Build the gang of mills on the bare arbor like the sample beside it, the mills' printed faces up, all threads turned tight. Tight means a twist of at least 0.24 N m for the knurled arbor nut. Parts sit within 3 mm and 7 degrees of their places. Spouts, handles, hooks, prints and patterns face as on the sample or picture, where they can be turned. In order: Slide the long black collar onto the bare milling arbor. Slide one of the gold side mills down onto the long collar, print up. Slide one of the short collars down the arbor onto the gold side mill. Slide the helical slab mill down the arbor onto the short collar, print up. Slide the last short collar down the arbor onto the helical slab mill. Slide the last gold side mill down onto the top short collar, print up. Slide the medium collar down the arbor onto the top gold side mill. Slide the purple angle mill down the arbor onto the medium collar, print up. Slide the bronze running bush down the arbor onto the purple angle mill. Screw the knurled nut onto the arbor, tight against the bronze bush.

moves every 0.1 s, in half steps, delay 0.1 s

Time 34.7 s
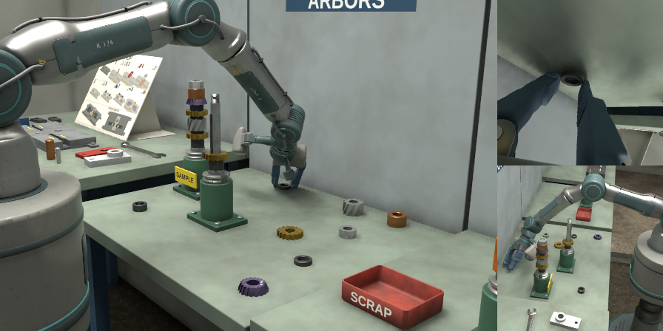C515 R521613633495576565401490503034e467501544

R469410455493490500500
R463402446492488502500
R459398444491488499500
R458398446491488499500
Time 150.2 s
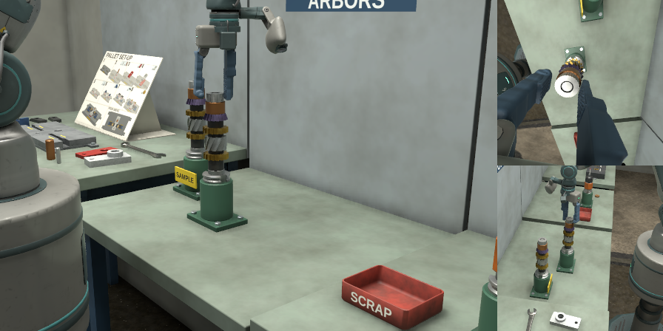C515 R487548570500600500591500542047e426440513

R484496511500388500500
R482496510500388500500
R482498506502390501500
R478498501502390501500
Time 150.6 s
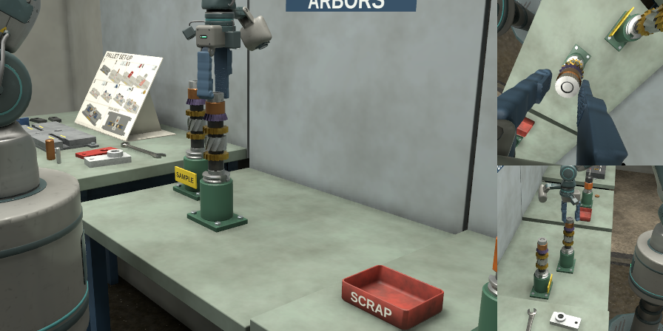C515 R484548573501600500527500596047e424439513

R478498498500388500500
R477498495500388500500
R480498490500388500500
R482496487500390500500
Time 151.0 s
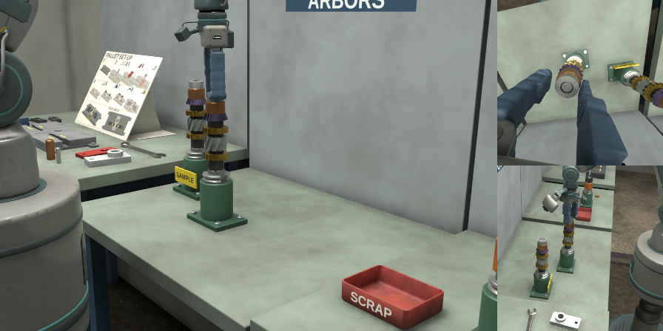C515 R480549573501600500452500588047e422438512

R484496483500390500500
R487498480500390500500
R491498480500396500500
R495498481499410502500
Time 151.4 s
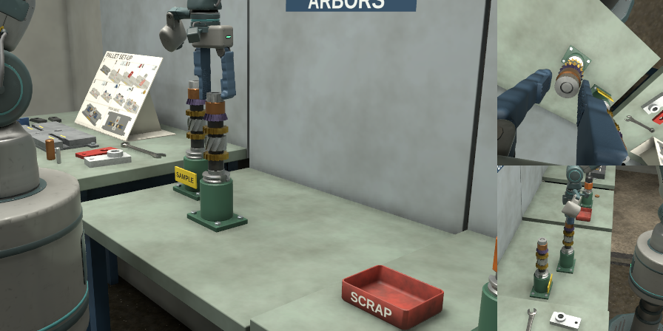C515 R478549570501600501408501539047e420437510

R499498486499432502500
R502498489500454500500
R502496492500474500460
R500496496500488500460
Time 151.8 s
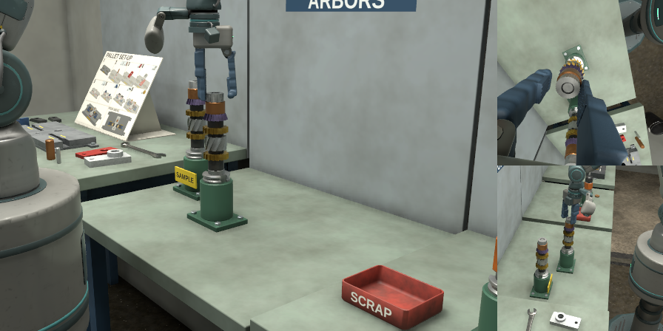C515 R478549568501600501400501496047e419436509

R501498498500498500460
R498498499500500500490
R497498501500508500490
R499500502500520500490
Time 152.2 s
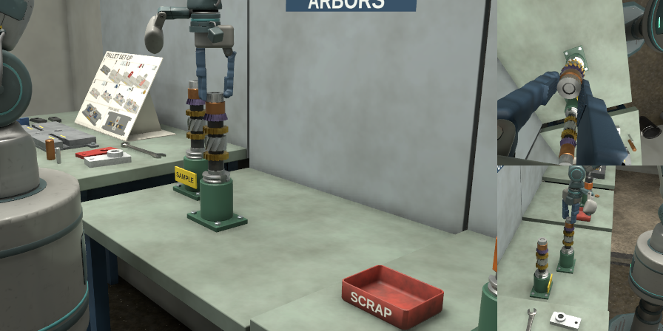C515 R478548568500600501400500494035e420436509

R500500504500540500500
R500500507500562500500
R503500511500584500500
R506500513500602500500
